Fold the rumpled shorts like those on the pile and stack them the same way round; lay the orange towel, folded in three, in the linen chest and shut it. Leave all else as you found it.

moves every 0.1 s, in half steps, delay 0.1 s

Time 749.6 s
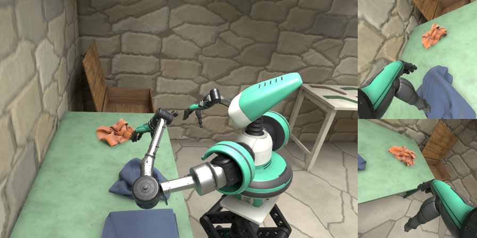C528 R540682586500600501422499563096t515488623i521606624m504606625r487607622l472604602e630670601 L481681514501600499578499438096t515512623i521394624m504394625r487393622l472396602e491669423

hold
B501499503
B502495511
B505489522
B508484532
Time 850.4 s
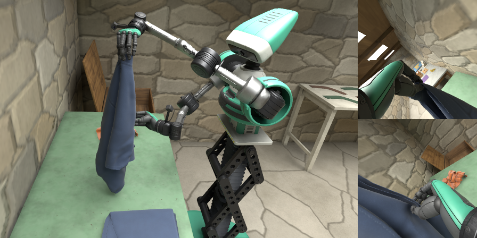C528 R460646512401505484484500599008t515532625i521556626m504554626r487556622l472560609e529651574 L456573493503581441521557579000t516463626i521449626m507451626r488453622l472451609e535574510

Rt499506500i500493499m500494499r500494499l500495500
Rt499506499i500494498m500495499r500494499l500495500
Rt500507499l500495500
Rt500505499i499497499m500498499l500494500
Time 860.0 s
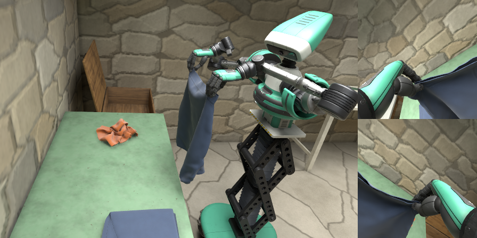C528 R527604580459591492411458481000t515539624i522550626m504548625r487547621l472548609e572615662 L543604504459591492589542520000t516463625i521448626m507451626r488453622l472451609e636574443

hold
hold
hold
hold
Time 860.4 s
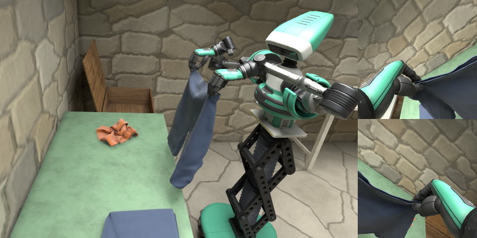C528 R529603581459591491411458481000t515539624i522550626m504548625r487547621l472548609e572615662 L545603505459591491588542520000t516463625i521448626m507451626r488453622l472451609e637574443

hold
hold
R504504502e498510497 L504502502e495516496
R503514500e497528492 L503512500e488540494
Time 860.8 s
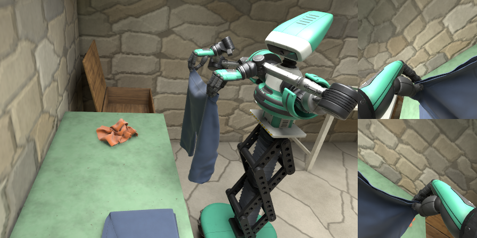C528 R528603580459591492411458481000t515539624i522550626m504548625r487547621l472548609e572615662 L544604504459591491589542520000t516463625i521448626m507451626r488453622l472451609e636574443

R500526500e495544489 L500526500e483560493
R497536500e494554487 L497538500e483570493
R497548500e495562489 L499548498502500499500e484576494
R499550498e496562491 L499550498e485574493
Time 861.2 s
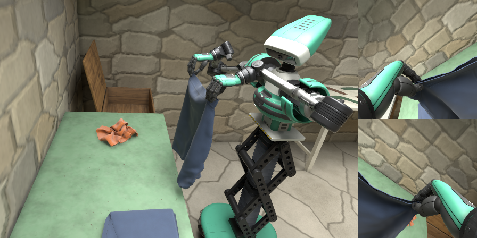C528 R528611580459591491411458481000t515539624i522550626m504548625r487547621l472548609e571623661 L545611504459591491589542520000t516463625i521448626m507451626r488453622l472451609e633586442

R502540499e494550492 L500540500e488560496
R501534502e493544493 L501534502e489552498
R501540502e493550493 L503540500e489558498
R500544500e491554491 L501544502e488562496
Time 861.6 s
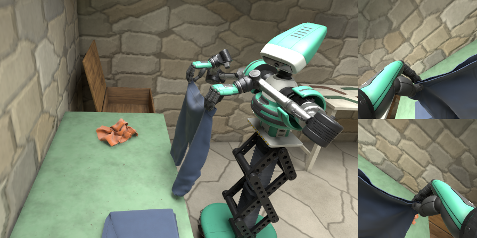C528 R528621580459591492411458481000t515539624i522550626m504548625r487547621l472548609e570635659 L544620504459591492589542520000t516463625i521448626m507451626r488453622l472451609e631600441

R500542500e491554491 L500542500e486560498
R500538500e490550490 L499538498e486556498
R500538500e490548492 L500538500e489554498
R501540502e489548491 L500540500e486556498
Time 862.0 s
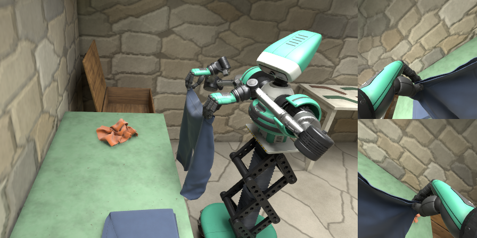C528 R528630580459591491411458481000t515539624i522550626m504548625r487547621l472548609e569647657 L544630504459591492589542520000t516463625i521448626m507451626r488453622l472451609e628613440

R501544502e489554491 L500544500e486562498
R500540500e486552488 L500542500e484560499
R500540500e486552488 L500542500e484560499
R500542500e486552488 L502542499e483560497
